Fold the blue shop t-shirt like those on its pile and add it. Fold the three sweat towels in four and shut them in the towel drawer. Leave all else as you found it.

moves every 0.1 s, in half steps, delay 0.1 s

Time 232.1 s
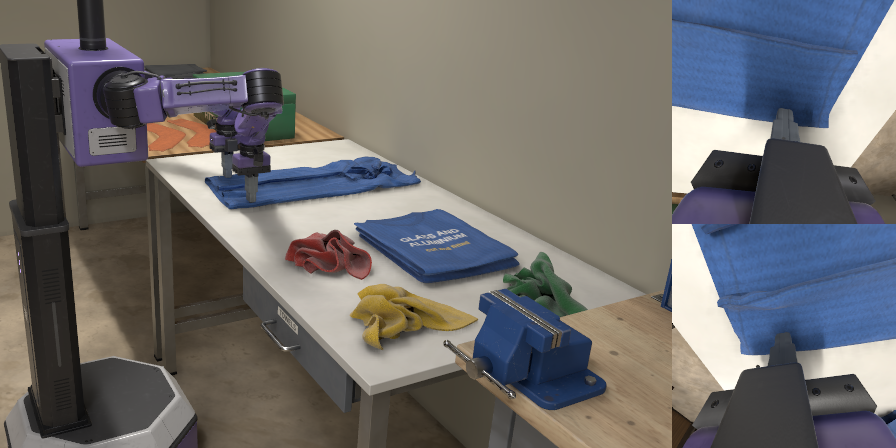C521 R449680747500600500588500548000e462587673 L426680796500600500412500453000e352621835

R500510500
L502506498
R498504500 L500506500
R500504500
R500504500
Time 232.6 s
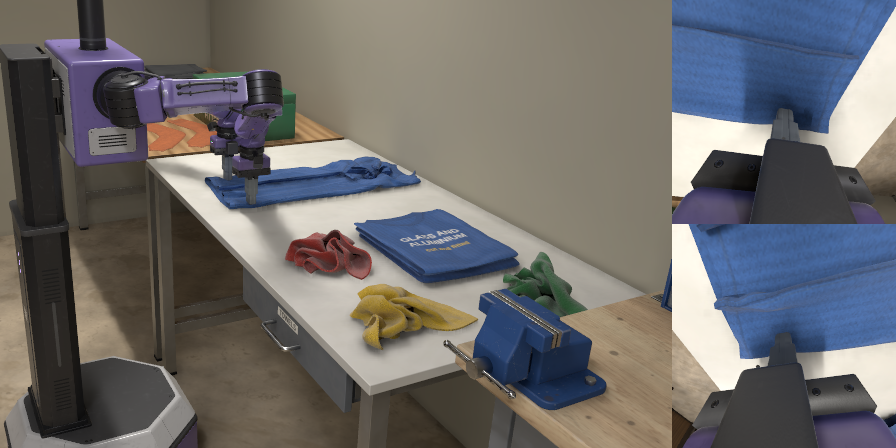C521 R449681747500600500588500548000e462588673 L426681795500600500412500453000e353621835

hold
R500504500 L500502500
R498504498 L498502498
R494504496 L494504496
R488504495 L488504493
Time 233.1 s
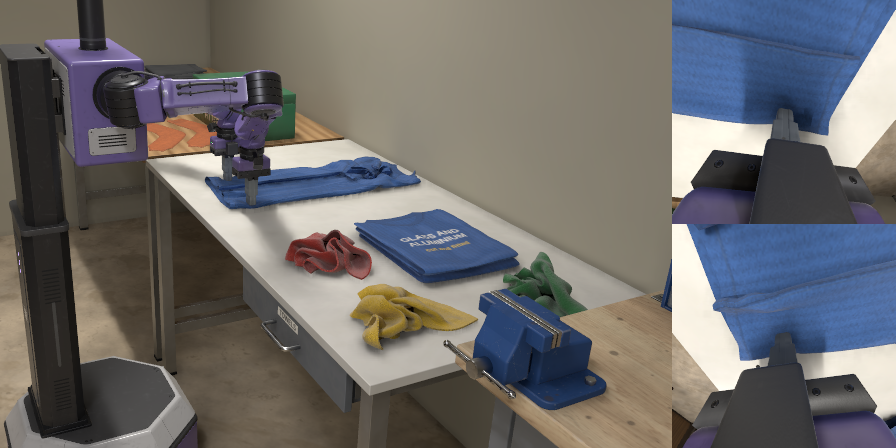C521 R449682746500600500588500548000e462588673 L426682795500600500412500453000e352622835

R482502491 L482504491
R477502487 L475504487
R473502485 L471504485
R471504483 L467504484
R467502482 L465504480
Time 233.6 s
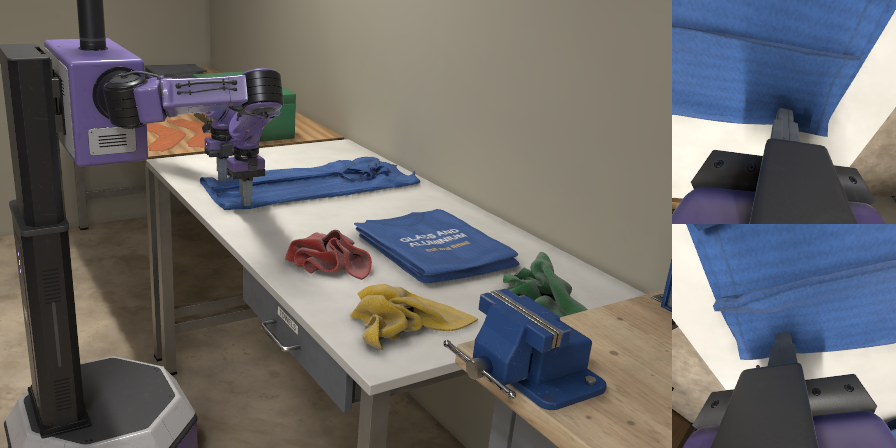C521 R444682744500600500588500548000e462586673 L421682792500600500412500453000e350621836

R465502480 L461504478
R461502480 L459504478
R461502478 L457504476
R459504478 L455504476
R459502478 L455504476
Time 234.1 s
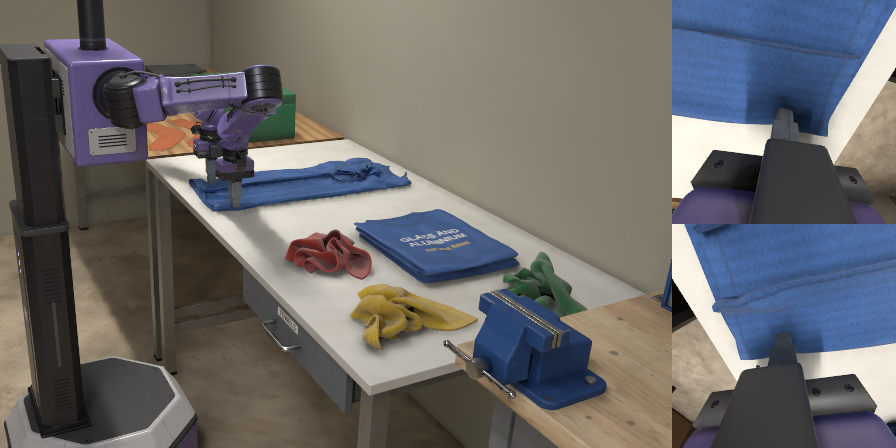C521 R437682740500600500588500548000e462584672 L413682788500600500412500453000e346620837

R459502478 L455504476
R459502478 L455504476
R461502478 L455504476
R461502478 L455504476
R461502478 L457504478
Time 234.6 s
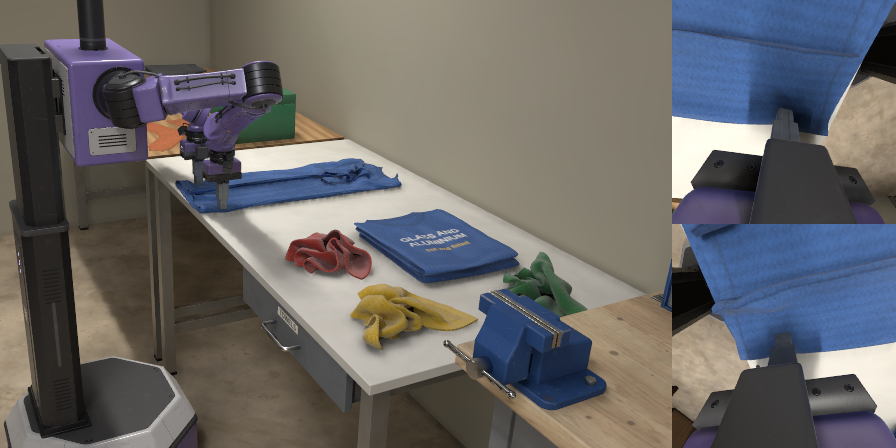C521 R429682736500600500588500548000e462582672 L404682783500600500412500453000e342619838

R463502480 L459504478
R465502482 L461504480
R469502483 L465504482
R473502485 L469504483
R475502487 L473504485
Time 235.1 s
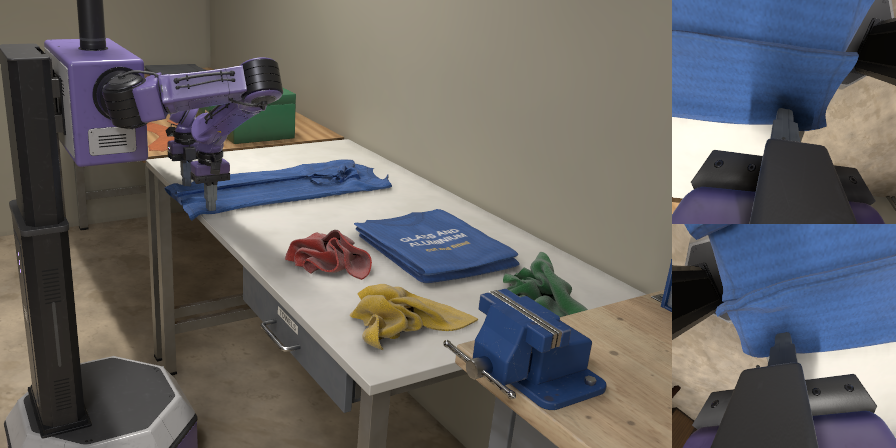C521 R422682732500600500588500548000e461581674 L397682779500600500412500453000e339618839

R481502489 L479502489
R486502493 L486502493
hold
L496504498
hold
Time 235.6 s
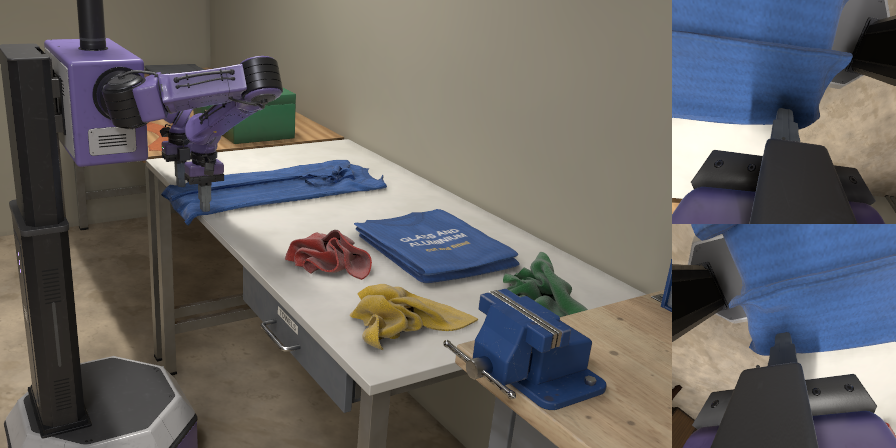C521 R419682731500600500588500548000e461581674 L394682777500600500412500453000e338618839

hold
hold
hold
hold
hold
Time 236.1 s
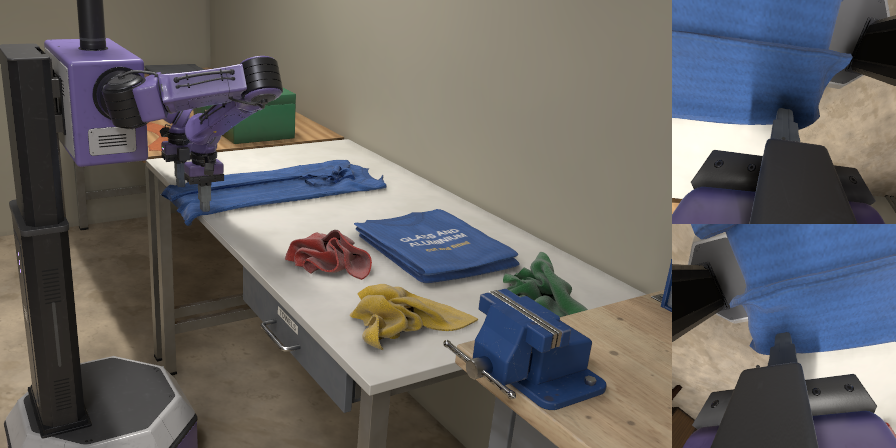C521 R419682731500600500588500548000e461581674 L394682777500600500412500453000e338618839

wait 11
R502480500 L500478502
R506456504500500500510 L504454504500498500510
R517436511502500500507e495462474 L514434509502498500507
R529430519500500500512e495464472 L527430517502500500504
R547434530e497472472 L547434528
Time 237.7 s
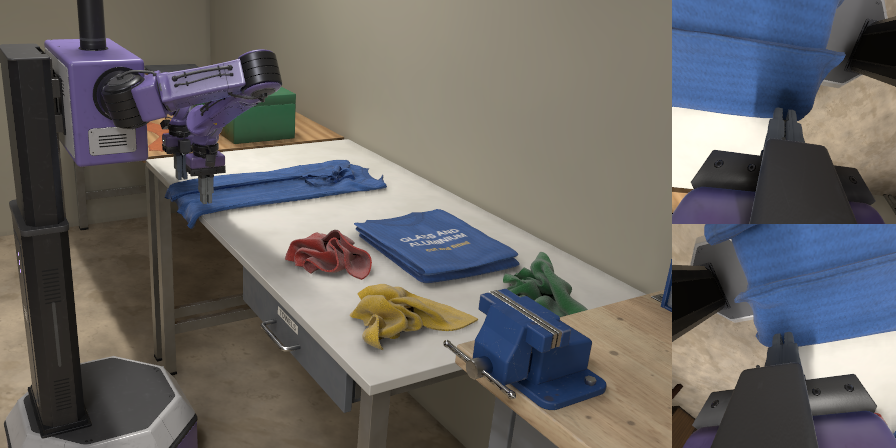C521 R421673732500600500588500548008e460575671 L396673779500600500412500452013e339614840

R568442541500500500512 L568440539500500500507
R587450552 L587448552e538482496
R599458559500500500507 L599456557500500500508e544488494
R605466563 L607466563500500500500e550494490
R605476563500500500505 L607476563500500500505e553496487
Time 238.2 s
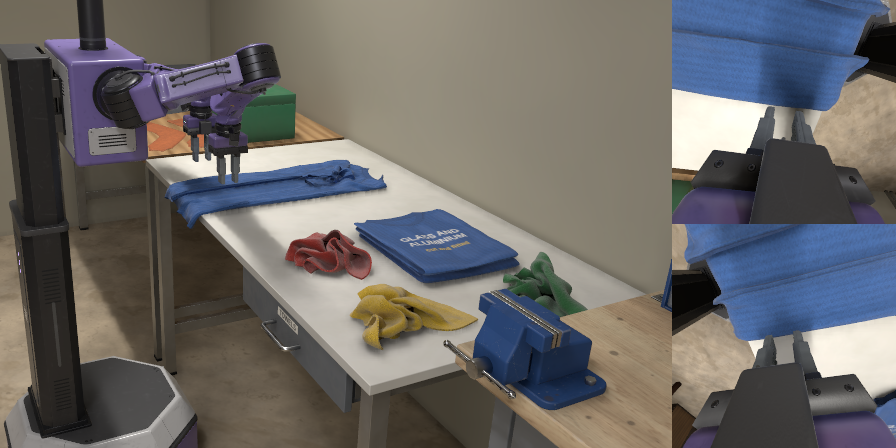C521 R438663742500600500588500548027e460573669 L413663789500600500412500452028e347610840

R603486561 L603486561e551498486
R599494557500500500505 L599494559500500500505e551502484
R595500557 L595500557e551502482
R593502558502500498505 L595502557502500498505e553506477
R595504557 L595504559e553506475
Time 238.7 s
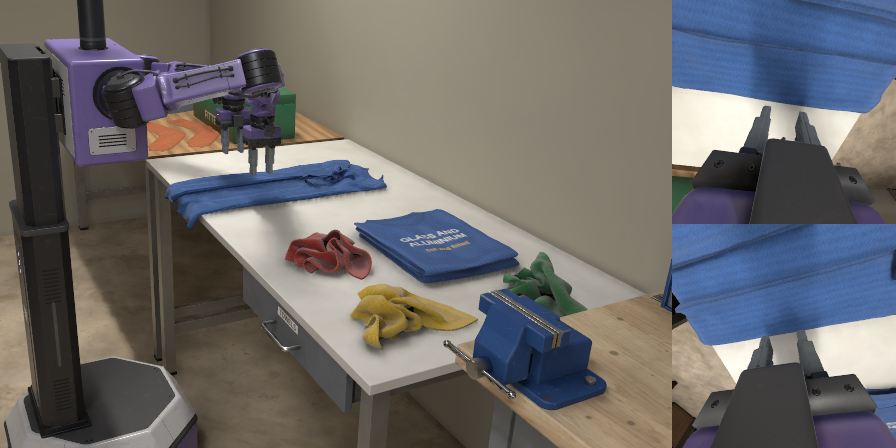C521 R459661755499600499588501548042e460577676 L434661801499600500412499452043e358610837

R595506557502500498505 L595506559502500498504e559510469
R597508559 L595510561e562508465
R593510558 L593512560e564506461
R579512550 L579512550e554504463
R560510537 L560510539e543502470
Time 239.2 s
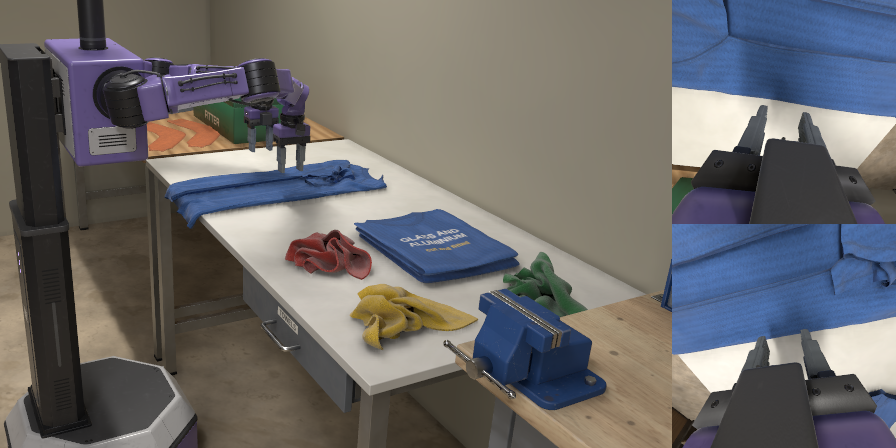C521 R478663767499600500588501548047e458585688 L453663813499600500412499452047e371611829

R535506522 L535508522
R516502509500502498503 L517504511502500498503
hold
hold
hold
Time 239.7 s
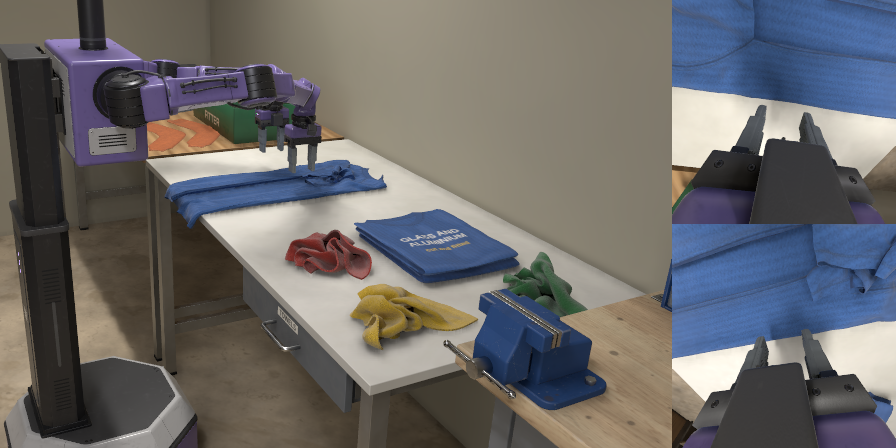C521 R483663770500600500588500547050e456588693 L457663816500600500412500452050e374611827

hold
hold
B503500500
B512500500
B524500500
B537500500
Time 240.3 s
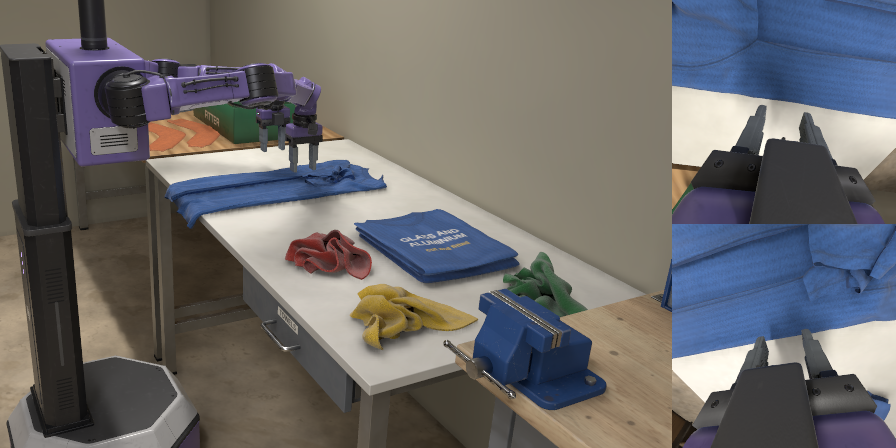C521 R486663771501600500588499547050e460588695 L460663818500600501412501452050e378611829

B548500500
B557500500
B563500501
B566500501
B566500501
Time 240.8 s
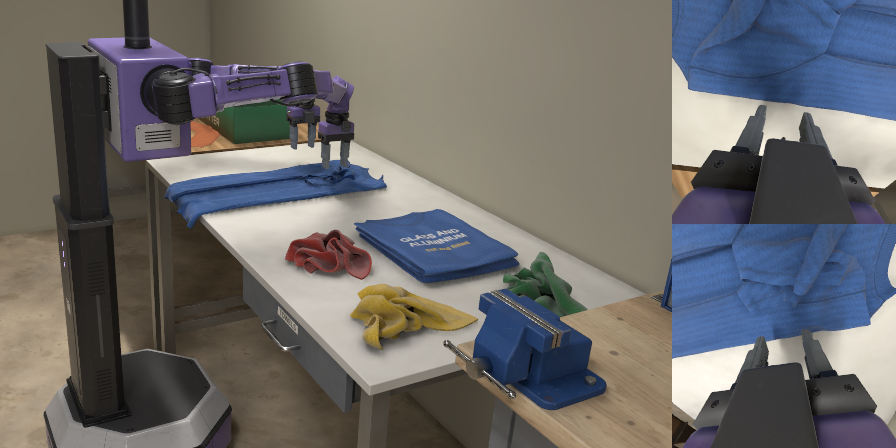C521 R512663786500600500588500547050e486588709 L487664833500600501412500452050e404611843

B563500500
B557500500
B548500500
R496498498 B537500500
B525500500
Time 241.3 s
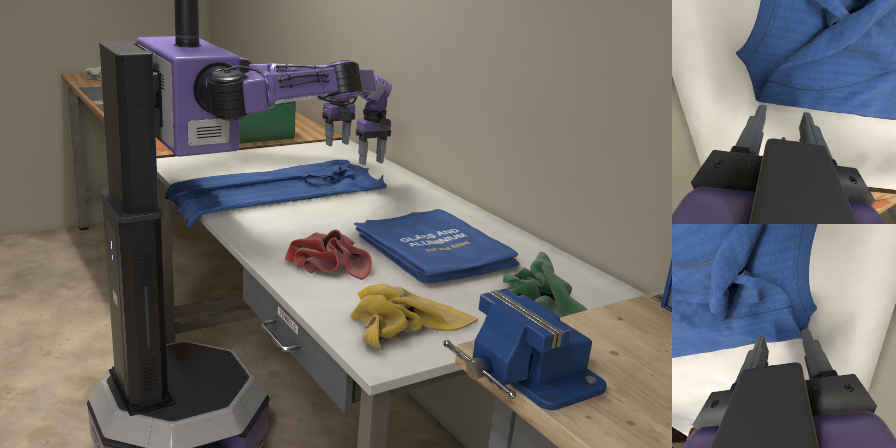C521 R537664800500600500588501547050e510588722 L512664846499600500412500452050e428611857

B512500500
hold
hold
hold
hold
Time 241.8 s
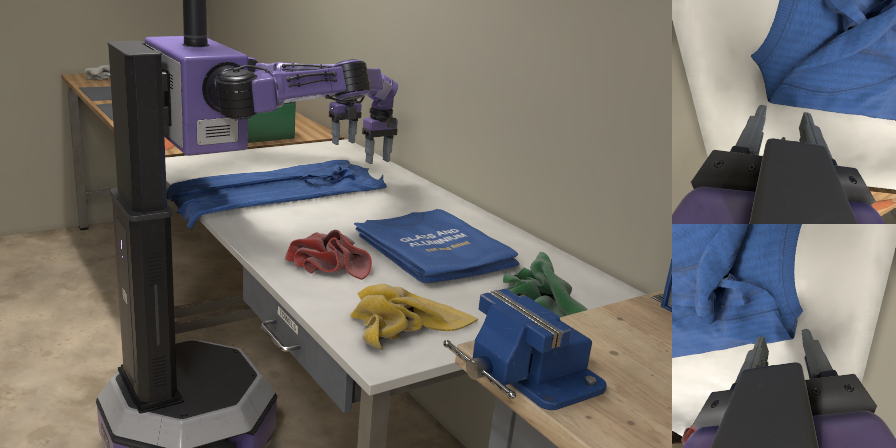C521 R539663801500600500588500547050e513588724 L513663847500600501412500452050e431611858

hold
R502510498 L502510500
R500518496500500502497 L502518498498500502497
R500530492498500502500 L504530498498500502497
R500540492498500504500 L508540500498500504500
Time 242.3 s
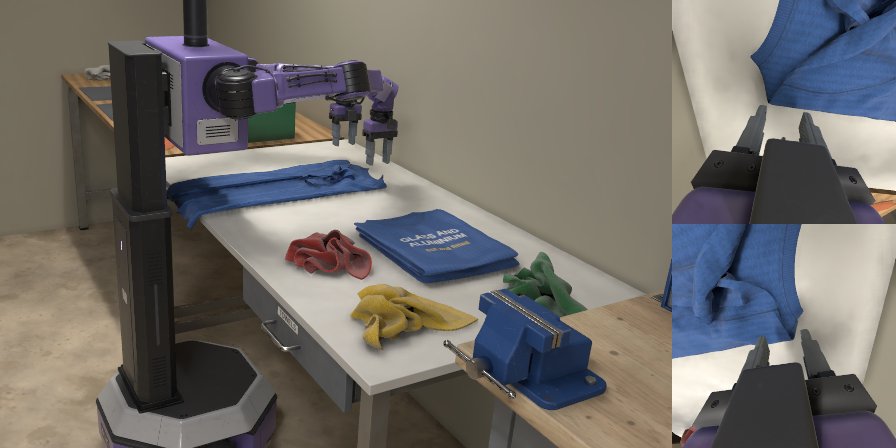C521 R539666800499600500588501547047e513589724 L514666847499600500412499452047e431612857

R502546492498500504500 L508548500498500504500
R500548492498500504500 L508548500498500504500
R500546492498500504500 L508548498496500502500e511522481
R500546490 L508544500498500502500e513522479
R502540492498498502500 L506538498498500502500
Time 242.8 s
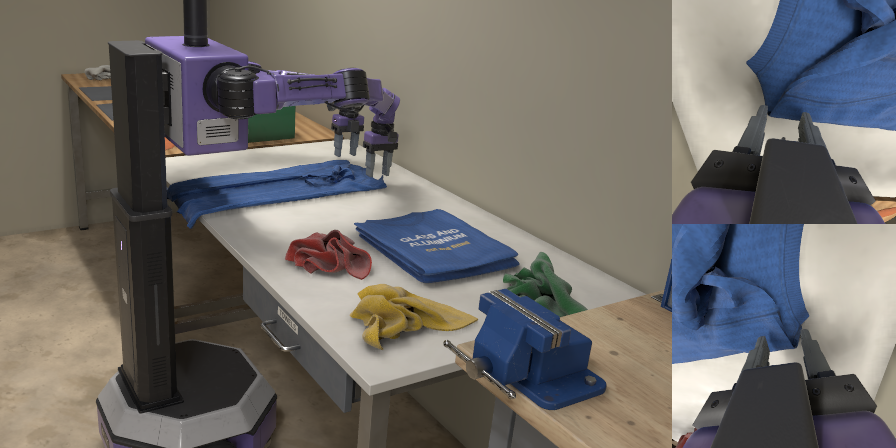C521 R539676799496600498588504547047e513594725 L516676847496600498412496452047e434615853

R502530494 L504530500
R502518496500500502500
R500508498 L500508500
hold
R500500500500500500497
